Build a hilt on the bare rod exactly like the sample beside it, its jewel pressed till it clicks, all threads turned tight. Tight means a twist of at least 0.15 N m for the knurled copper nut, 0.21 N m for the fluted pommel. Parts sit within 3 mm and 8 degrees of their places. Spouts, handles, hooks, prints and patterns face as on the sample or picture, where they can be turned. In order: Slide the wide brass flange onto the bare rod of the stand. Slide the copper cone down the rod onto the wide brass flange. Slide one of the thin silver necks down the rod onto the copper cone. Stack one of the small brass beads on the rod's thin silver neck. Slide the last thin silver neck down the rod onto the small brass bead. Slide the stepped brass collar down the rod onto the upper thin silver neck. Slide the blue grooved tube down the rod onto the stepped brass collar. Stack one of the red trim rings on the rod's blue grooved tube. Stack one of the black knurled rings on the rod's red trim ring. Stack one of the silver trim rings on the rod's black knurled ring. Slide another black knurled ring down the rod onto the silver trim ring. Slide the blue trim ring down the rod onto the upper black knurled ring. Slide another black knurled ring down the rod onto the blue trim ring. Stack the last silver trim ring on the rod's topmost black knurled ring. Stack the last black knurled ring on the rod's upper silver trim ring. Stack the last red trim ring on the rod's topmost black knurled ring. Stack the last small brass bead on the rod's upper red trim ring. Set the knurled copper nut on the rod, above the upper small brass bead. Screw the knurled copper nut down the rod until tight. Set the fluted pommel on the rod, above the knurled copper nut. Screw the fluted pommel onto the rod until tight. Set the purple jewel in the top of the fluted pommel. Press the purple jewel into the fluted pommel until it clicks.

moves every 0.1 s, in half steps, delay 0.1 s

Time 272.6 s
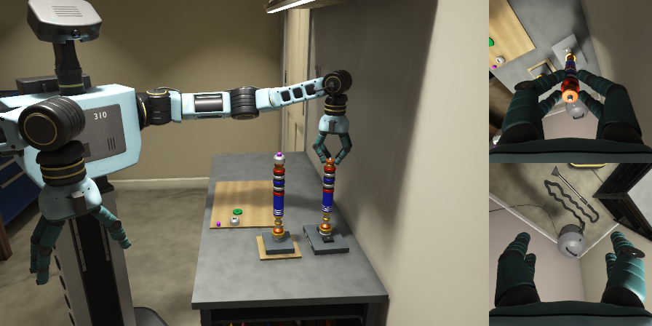C522 R425590373500600500575500567112t519434631i519566631m481566631r481434631e350545383 L559597497499600500587500451012t519516629i519488629m481480631r481519631e494563533

L508496485500624498500
L504496487500602498500
L502496489500578498500
L499496494500548498500
hold
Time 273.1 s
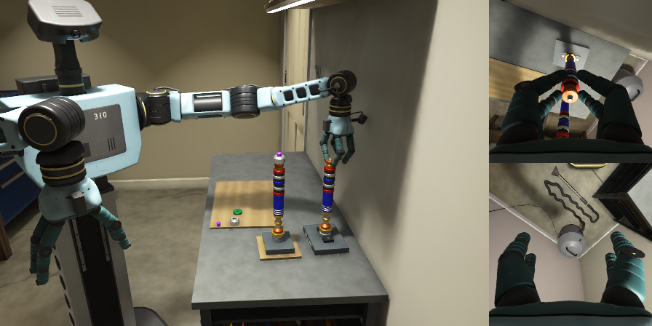C522 R425590373500600500575500566112t519434631i519566631m481566631r481434631e350545383 L562597494500600500528500404012t519516629i519488629m481480631r481519631e494560528

L496498499500508500500
hold
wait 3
Li500499500
Lt500503501i500496501m500504499r500497499
Lt500507501i500491502m500499500r500502500
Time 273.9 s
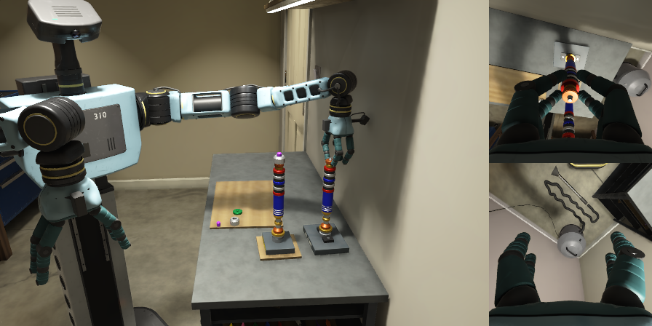C522 R425590373500600500575500566112t519434631i519566631m481566631r481434631e350545383 L562597494500600500522500403012t519516629i519488629m481480631r481519631e494560527

Lt500508501i500488502m500495500r500505500
Lt500506501r500506500
hold
L494498501500496500500r500502500
L495498505500480500500
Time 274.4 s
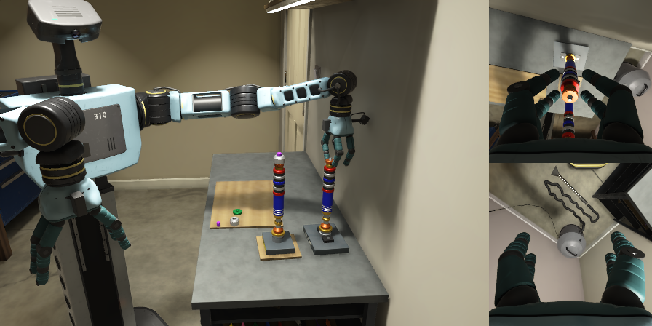C522 R425590373500600500575500566112t519434631i519566631m481566631r481434631e350545383 L562597494500600500522500403032t519524631i519476631m481475631r481525631e494560527

L493498507500456500500
L490498512500426500500
L486498514500402500500
L482498517500382500500
L480498515500370500500
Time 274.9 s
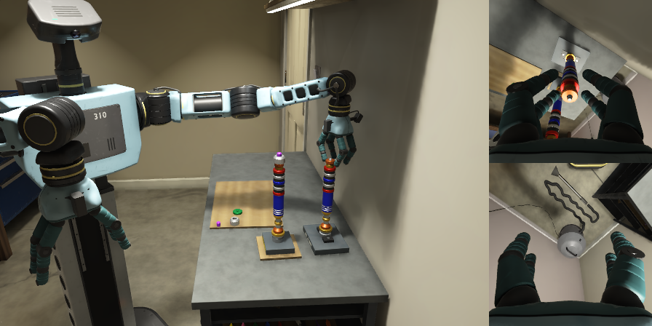C522 R425590373500600500575500566112t519434631i519566631m481566631r481434631e350545383 L561597496500600500556500417033t519525631i519475631m481475631r481525631e494561530

L478498512498362500500
L475498508498360500500
L474498502500358500500
L473498498500358500500
L475498494500358500500
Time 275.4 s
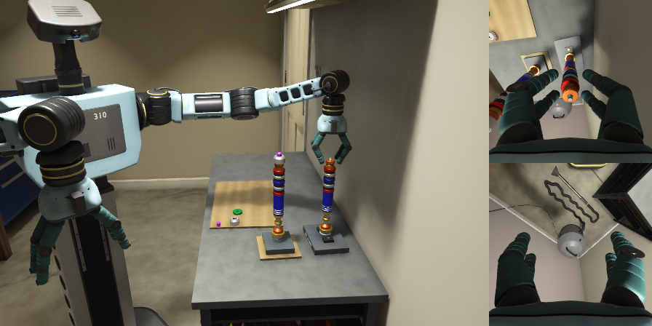C522 R425590373500600500575500566112t519434631i519566631m481566631r481434631e350545383 L557597498500600500600500499033t519525631i519475631m481475631r481525631e494564536

L476498490498358500500
L480498487498358500500
L483498482498358500500
L487498480498360500500
L491498479498360500500
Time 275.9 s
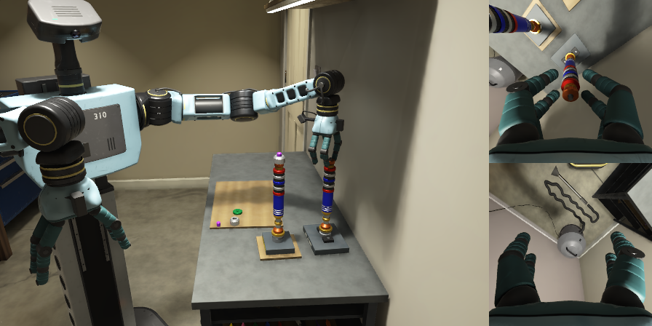C522 R425590373500600500575500566112t519434631i519566631m481566631r481434631e350545383 L553597496501600500552500585033t519525631i519475631m481475631r481525631e493566539

L495498479498368500500
L497498482500378500500
L500498486500400500500
L500498490500424500500
L499498494498454500500
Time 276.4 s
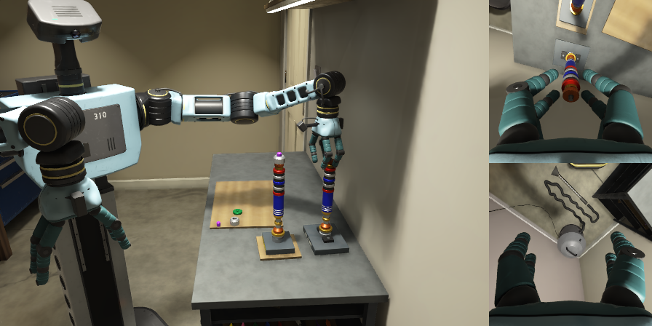C522 R425590373500600500575500567112t519434631i519566631m481566631r481434631e350545383 L553597491500600500464500593033t519525631i519475631m481475631r481525631e494567535

hold
hold
hold
hold
L498498498502500500500t500493500i500506500m500506500r500494500
